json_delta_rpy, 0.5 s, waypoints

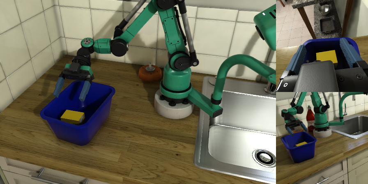R 358 -52 162, 65 62 -44, 69 -72 -1, 71. Camera 504 546 587, -44 -69 -58, -84 53 0

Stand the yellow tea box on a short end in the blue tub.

{"arm": {"position": {"x": -5.6, "y": -6.1, "z": 25.6}, "rotation": {"roll": -0.2, "pitch": -0.4, "yaw": 0.0}, "grip": 1.00}}
